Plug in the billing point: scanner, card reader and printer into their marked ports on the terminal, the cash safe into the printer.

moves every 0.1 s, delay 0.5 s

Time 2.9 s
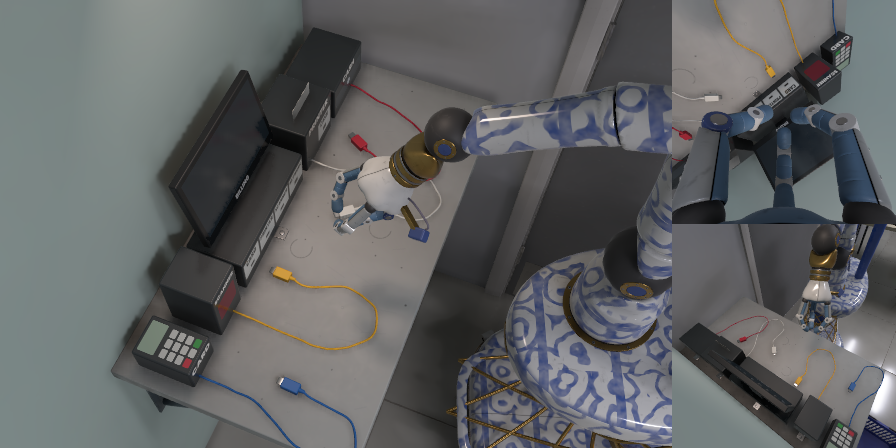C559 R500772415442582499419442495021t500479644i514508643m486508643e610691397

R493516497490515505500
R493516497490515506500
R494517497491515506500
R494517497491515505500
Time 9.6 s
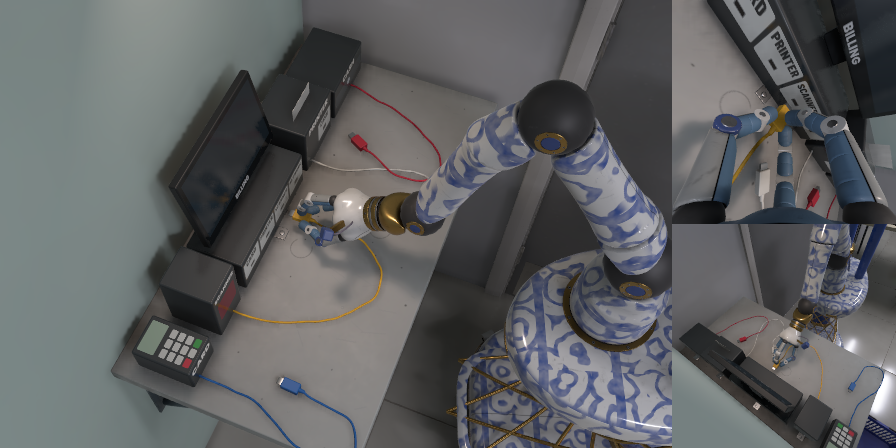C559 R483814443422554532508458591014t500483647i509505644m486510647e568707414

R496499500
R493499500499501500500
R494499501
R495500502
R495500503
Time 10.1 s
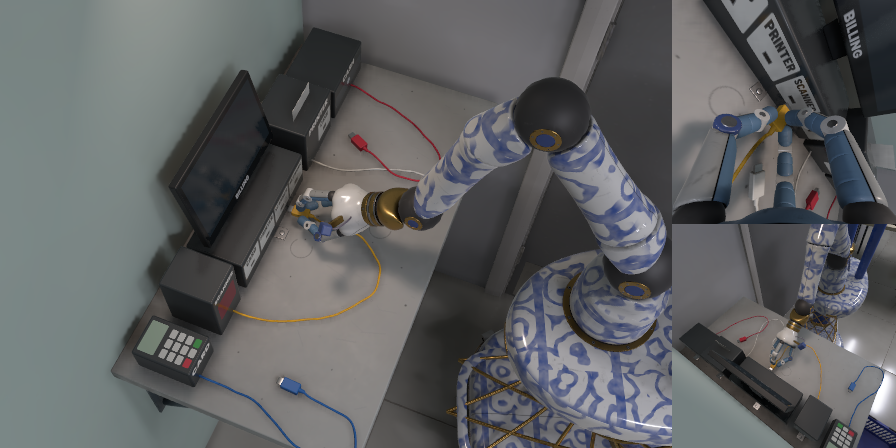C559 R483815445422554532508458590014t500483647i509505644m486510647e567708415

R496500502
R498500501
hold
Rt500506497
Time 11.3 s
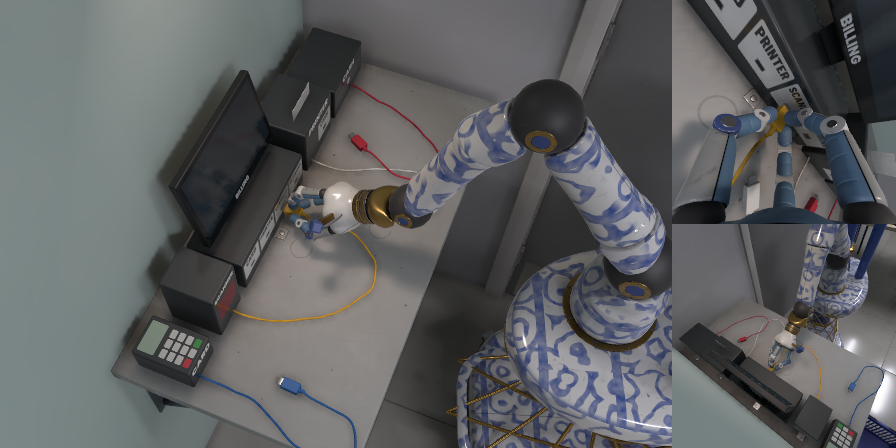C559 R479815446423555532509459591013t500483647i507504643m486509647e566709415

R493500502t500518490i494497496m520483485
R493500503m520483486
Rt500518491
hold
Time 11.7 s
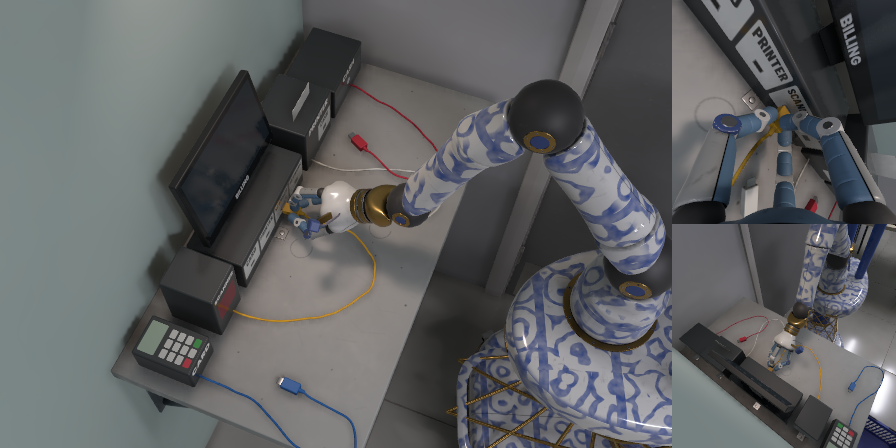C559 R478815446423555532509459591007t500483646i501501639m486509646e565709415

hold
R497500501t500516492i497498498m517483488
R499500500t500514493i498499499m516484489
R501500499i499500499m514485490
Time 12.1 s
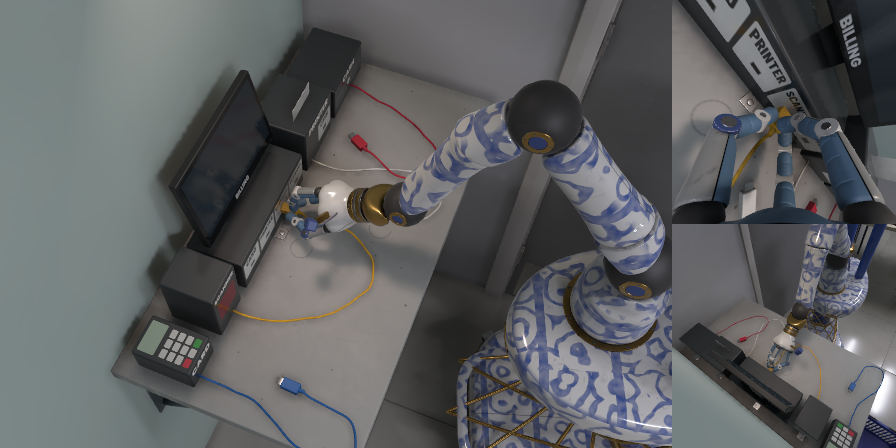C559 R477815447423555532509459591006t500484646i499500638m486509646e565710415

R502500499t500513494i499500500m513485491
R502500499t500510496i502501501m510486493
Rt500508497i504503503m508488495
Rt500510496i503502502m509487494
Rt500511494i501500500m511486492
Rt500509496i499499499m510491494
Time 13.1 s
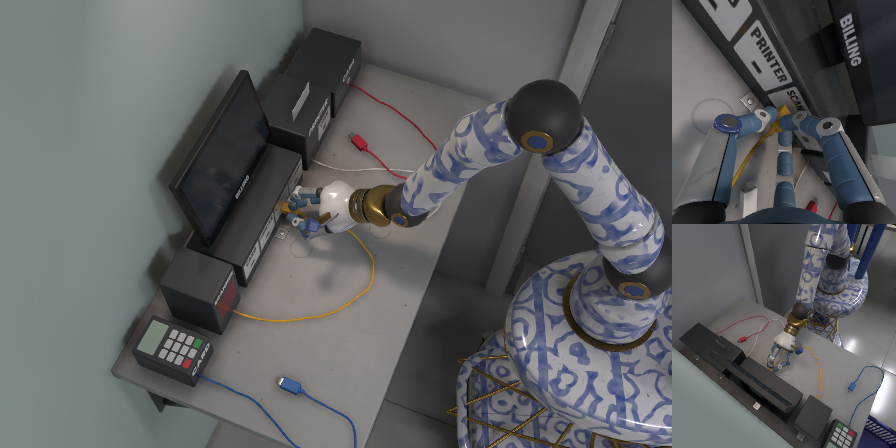C559 R478815447423555532509459591009t500484647i503502641m486510647e565710416

R507496497t500498500m498500500
R512492495t500494500i508505502m495502500
R516486493t500493500i514508504m492503499
R519481490i514508504m494502499
R517480479i511506504
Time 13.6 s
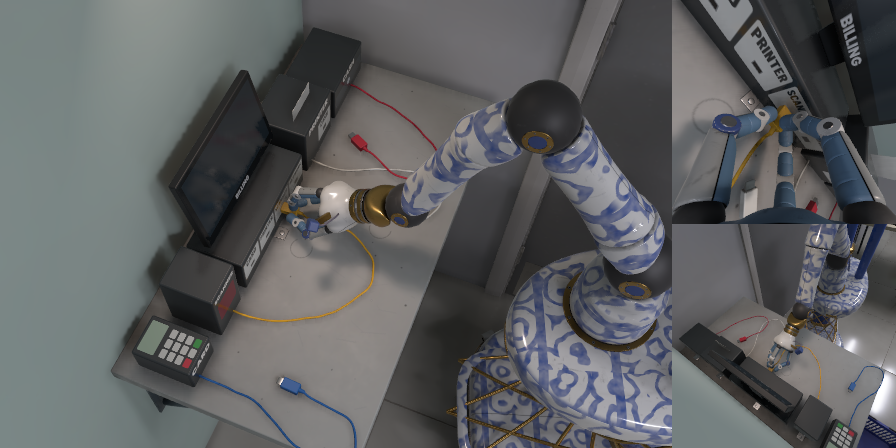C559 R478815447423555532509459591011t500482647i502502640m485511648e565710416

R513482466500501499500i507504503m499500500
R507490456
R502497452
R500501450i502500500
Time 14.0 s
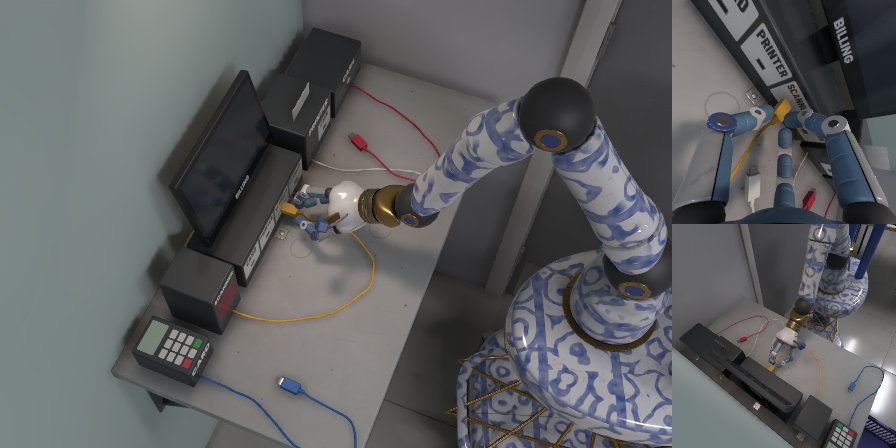C559 R483812445423555532509459591023t500477647i509506642m481512647e570706414

R499502449500501500500i501500500
R499502449
R499502450
R500502450
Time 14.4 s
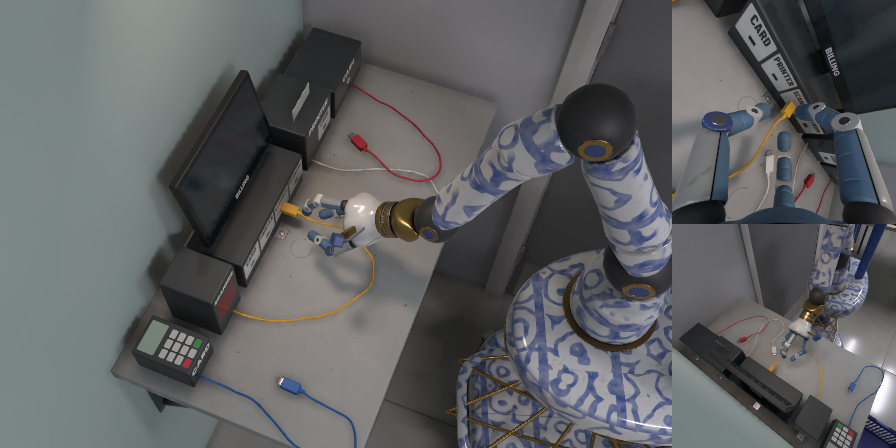C559 R489804431423555533509459591035t500474647i521512647m477513647e578700404

R500502450500501500500
R500502449
R500504450
R500507451
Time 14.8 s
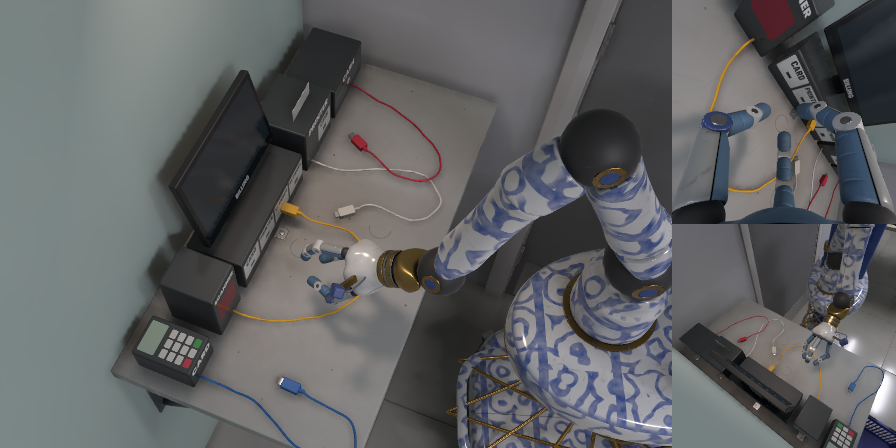C559 R489805409424555534510459590036t500474647i522513647m477513647e577700394

R500512454
R500518462
R500521471500500500500
R500519481
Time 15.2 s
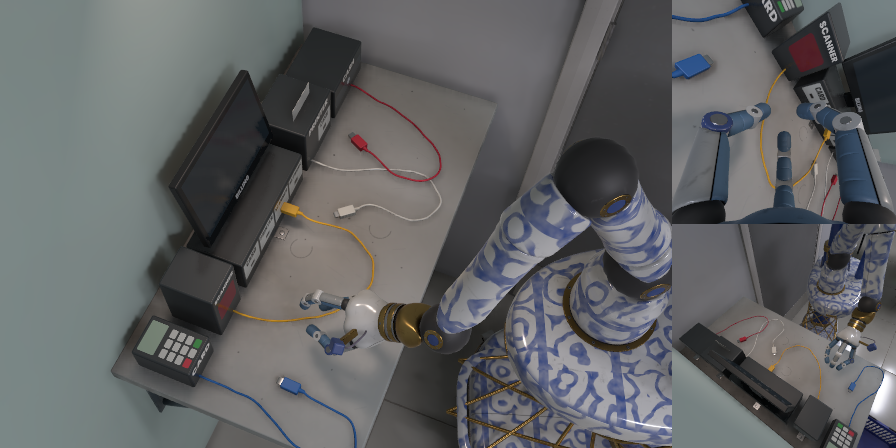C559 R489806386424555535511458590036t500474647i522513647m477513647e574702385

R500515488
R500508494500500500500
hold
R500500500
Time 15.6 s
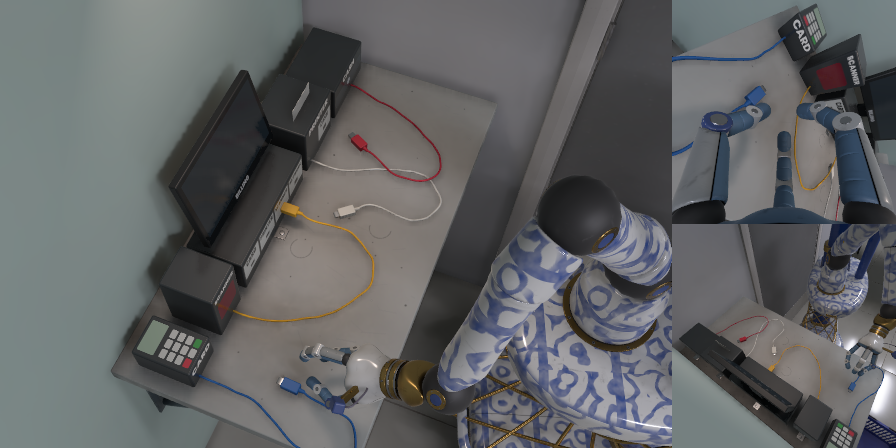C559 R489811367424555535511458590036t500474647i522513647m477513647e569708375

hold
R498500501
R491501505
R484504508
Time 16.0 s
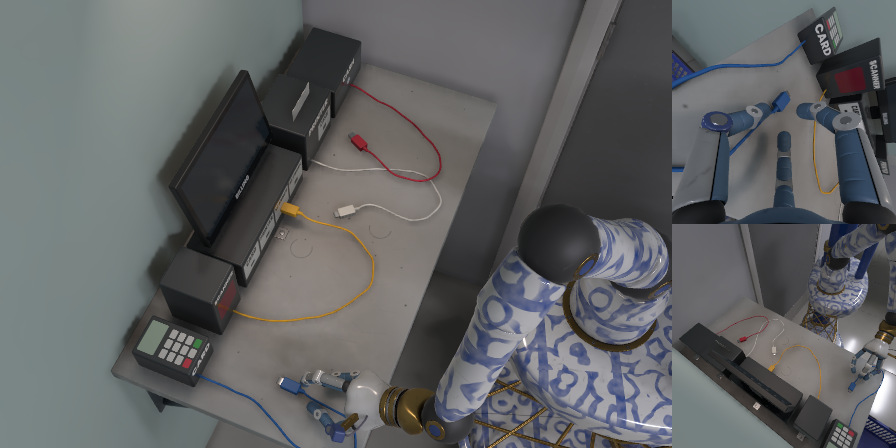C559 R489818360424555535512458590036t500474647i522513647m477513647e564714370

R482507509
R484509508
R488510506500500501500
R493508504
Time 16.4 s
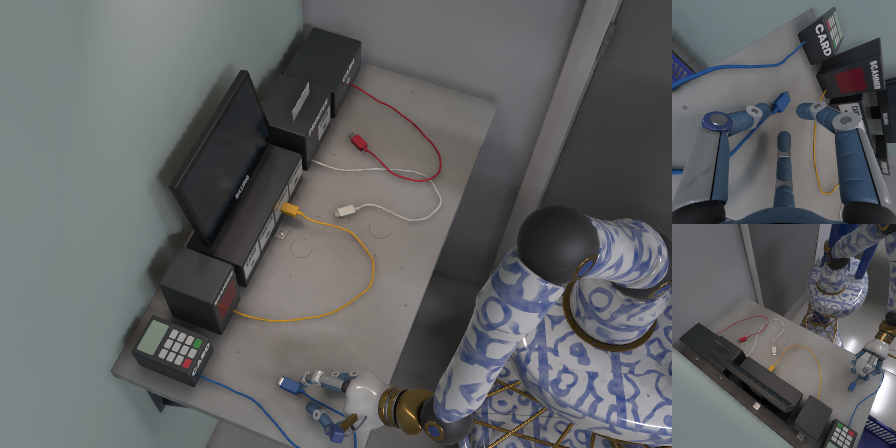C559 R488818361424555535512458590036t500474647i522513647m477513647e564714370

R497504502500500500500
hold
hold
R500502500t500504500i497498500m502498500
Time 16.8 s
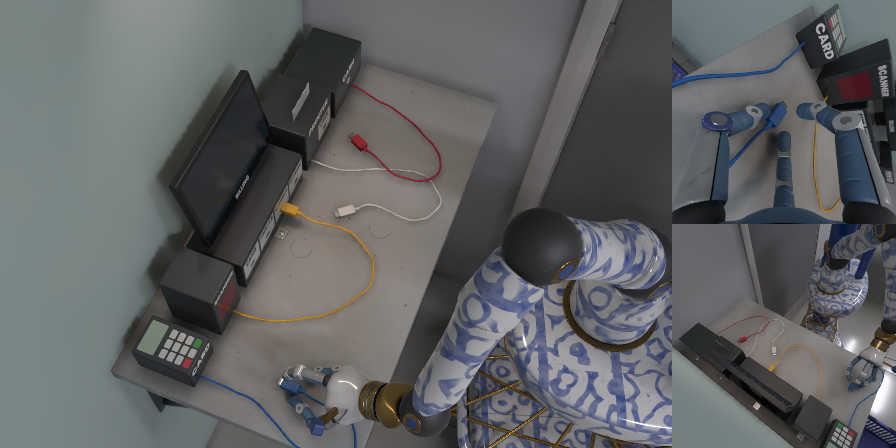C559 R481821364424555536512458590036t500474647i522513647m477513647e560717371

R500504501t500509500i495497500m507496500
R500504501t500505500m510494500
Rt500505500i495497500m504497500
R500502500t500504500i495497500m504496500
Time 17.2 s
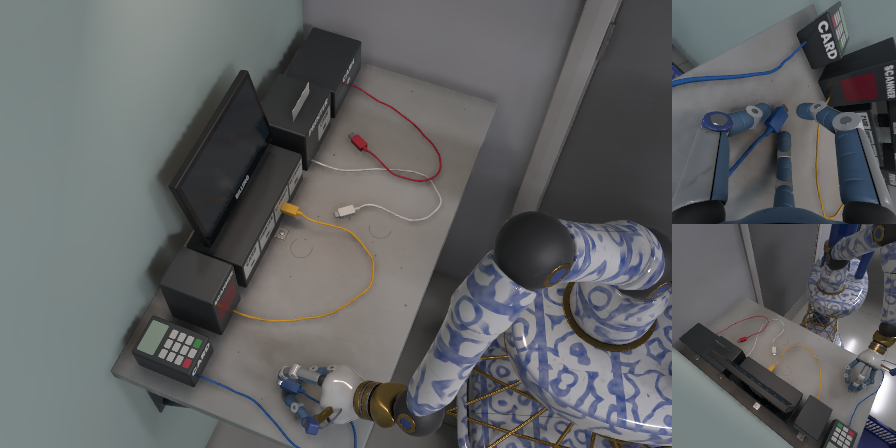C559 R479823365424554536512458590036t500474647i522513647m477513647e558719371

Rt500502499i497499498m503497498
R500503501t500503498i495497497m506495496
hold
Rt500504499i497498499m507494497
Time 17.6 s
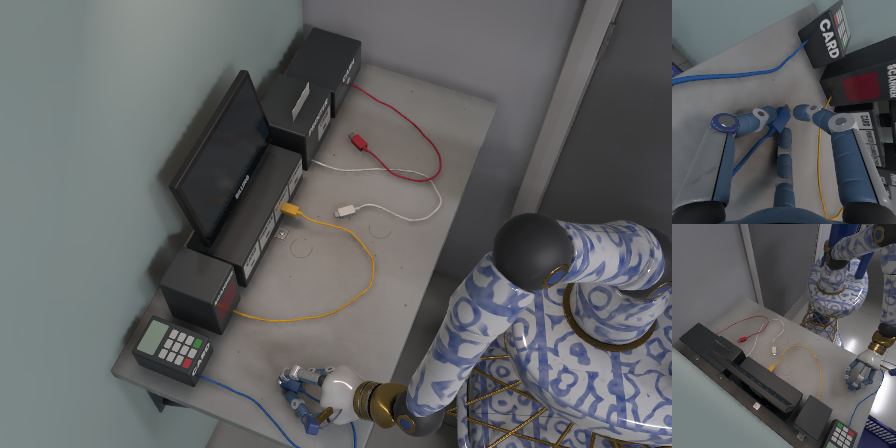C559 R479824365424554536512458590023t500482646i518510647m484510647e557719370

Rm505494497
hold
hold
R500501501t500505498i498499499m507492496
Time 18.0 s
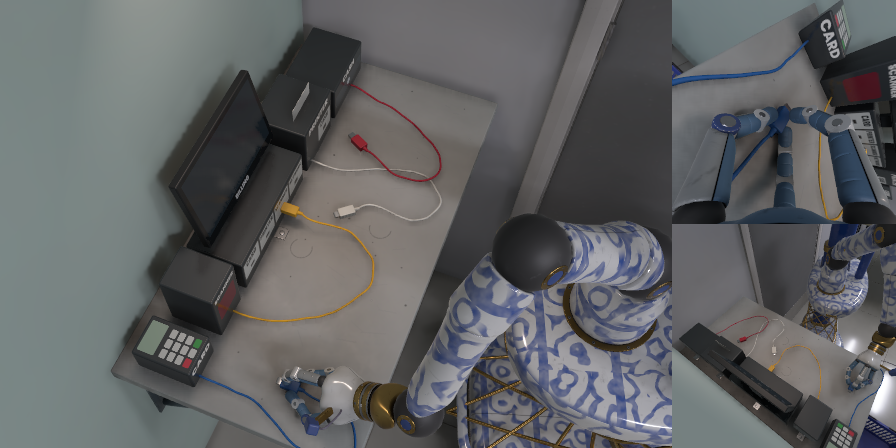C559 R479824365424554535512458590017t500483646i513507645m485511646e557720370

R500500501t500508497i494497497m511489495
R500498501t500509496i494496496m511489494
R500496500t500508497i497498498m509490495
R500491500t500505498i503502502m504492497
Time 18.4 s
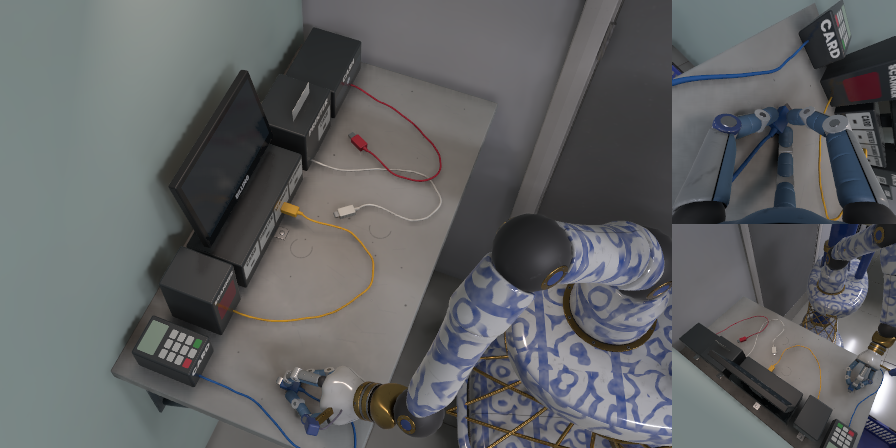C559 R479824365424554535512458590015t500484646i511506644m486511646e557720370

R500486501t500504498i505503503m502492498
R500482508t500505498
R499481516
R497485528500499500500
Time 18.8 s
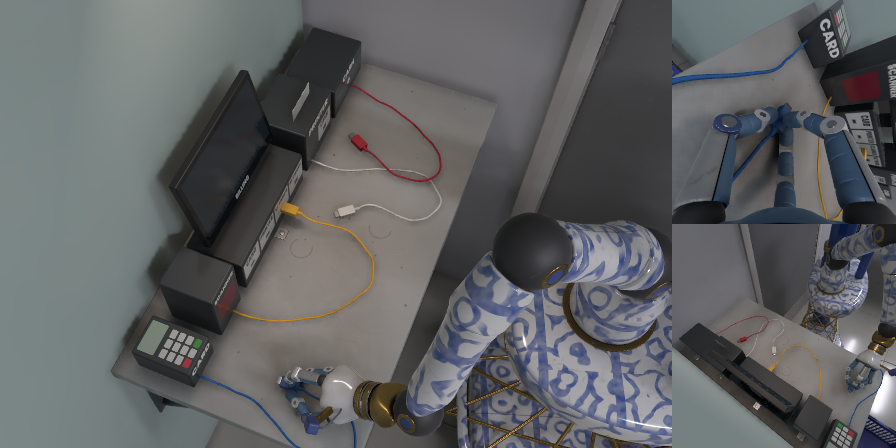C559 R479824365424554536512458590011t500484646i506503641m488511646e557719371

R496491536
R496495542500499500500
R496498545500499500500
R497499545500499500500
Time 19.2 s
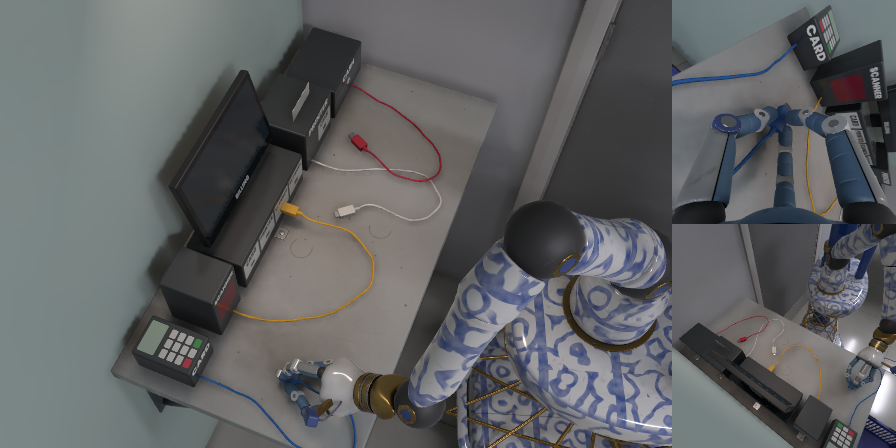C559 R479817368424554536512458590015t500483647i510506644m486510647e560716373

R496498545500499500500
R495498543500499500500
R495500541500499500500
R493502534
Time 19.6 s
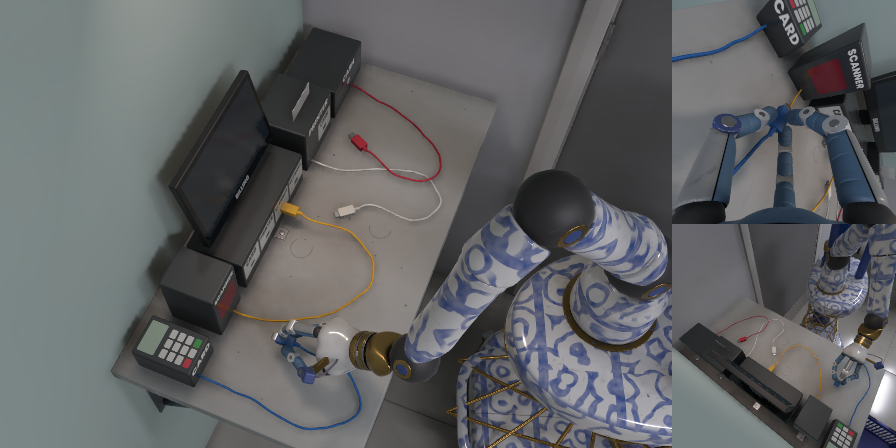C559 R477814384423555534510458590015t500483647i510506644m486510647e563710380

R491503528500499500500
R491503521
R493503514
R495501506
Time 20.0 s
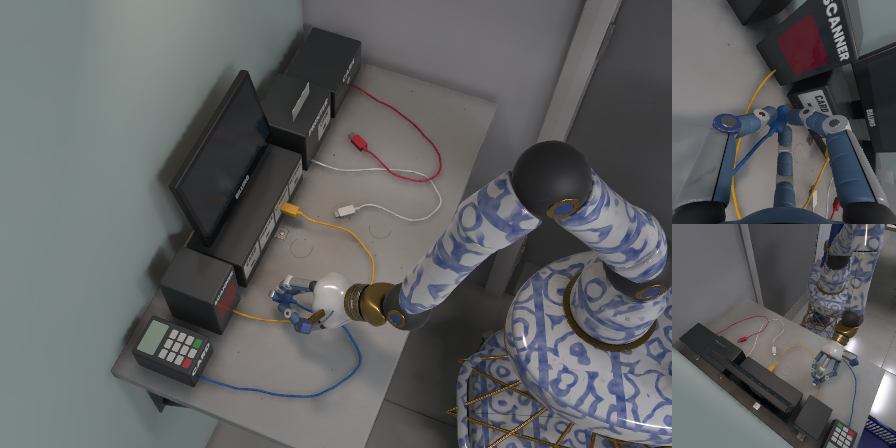C559 R475813403423555533509458590015t500483647i510506644m486510647e564709390

hold
hold
R501500500
R500500501
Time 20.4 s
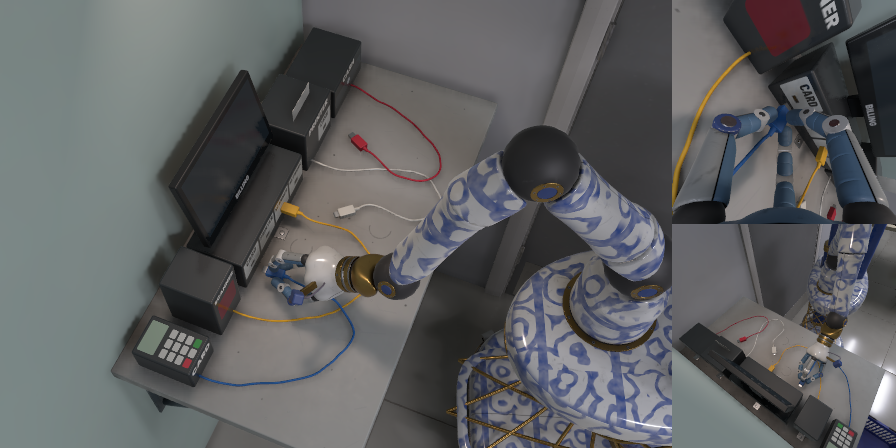C559 R472815414423555532508458591015t500483647i510506644m486510647e562710397

R496499502499501501500
R493499503498502501500
R493499502
R495499502
R496499502
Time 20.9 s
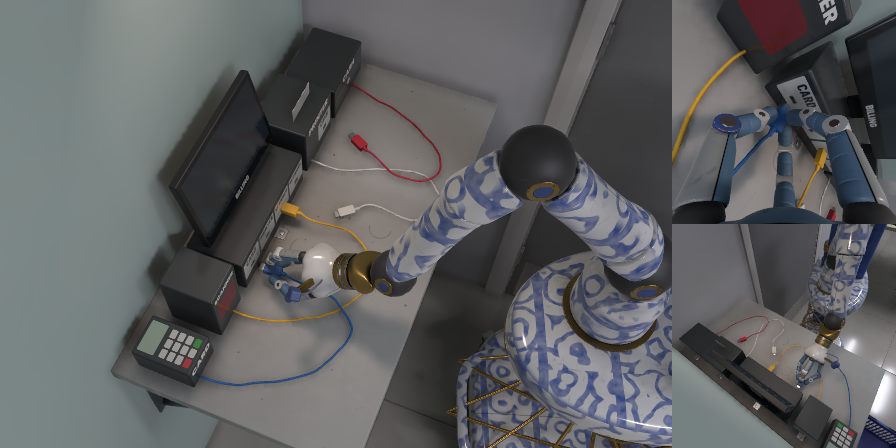C559 R471815415423555532508458590015t500483647i510506644m486510647e561710398

R495499502
hold
R499500500
hold
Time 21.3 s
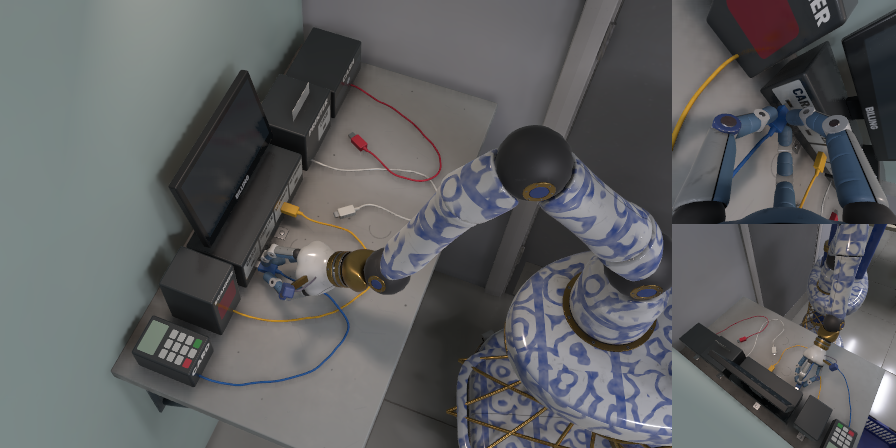C559 R468815416423555532510460591015t500483647i510506644m486510647e560711398

hold
R498500501t501507497i499499499m505492496
R497500501t501509496i496498498m508490494
R496501502t501510495i494497497m510489493
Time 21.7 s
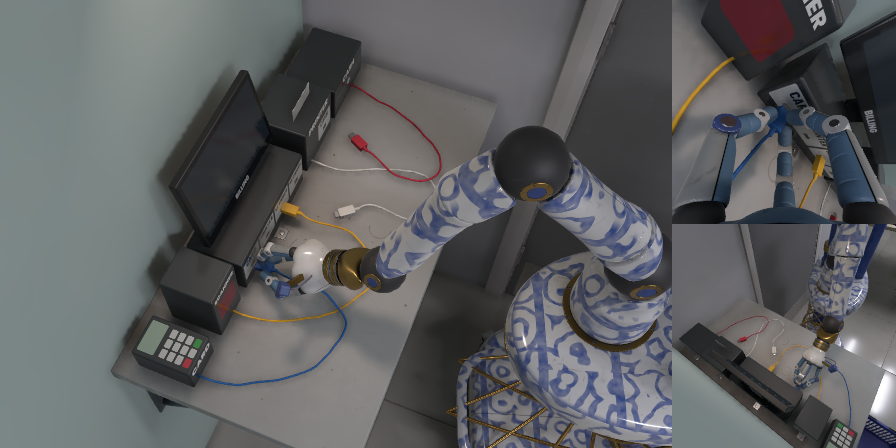C559 R467815417423555532510460591015t500483647i510506644m486510647e559712398

R496501502t501512494i493496496m513488492
R496500502t501513494i493496496m514487491
R495500502t501515493i493496496m516486490
R494501503t501516492i494496496m518484488
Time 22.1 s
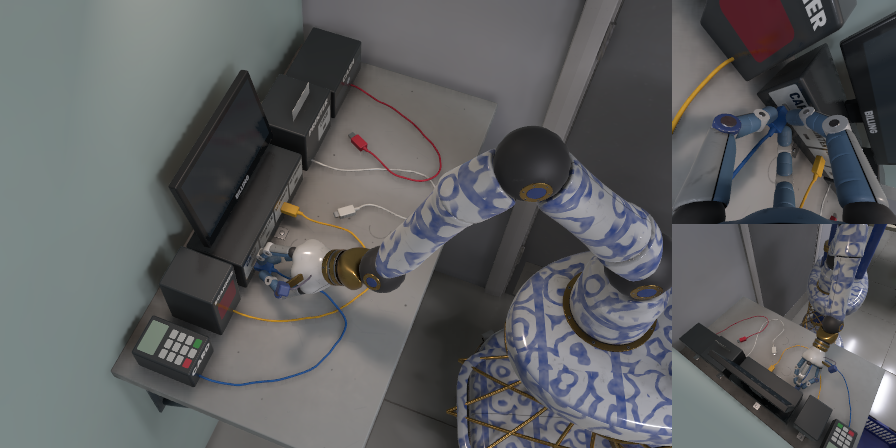C559 R467815417423555532510460591015t500483647i510506644m485509647e559712398

R494501503t501517491i494496496m520483486
Rt501517491i495497496m520482486
Rt501517491
Rt501517491
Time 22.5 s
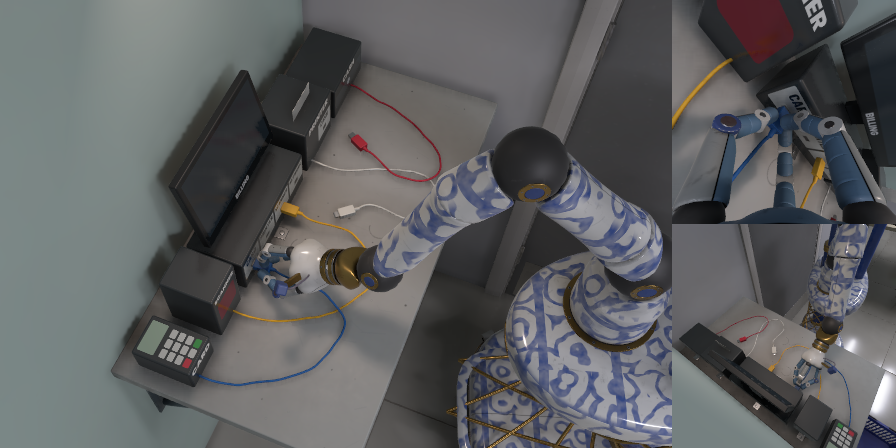C559 R466815417423555532510460591008t500484646i502501640m486510646e559712398

hold
Rt501516492i497498498m518483487
R498499501t501514493i498499499m516484489
R500499501t501513494i499500500m515485490
R501500500i500501500m514485490
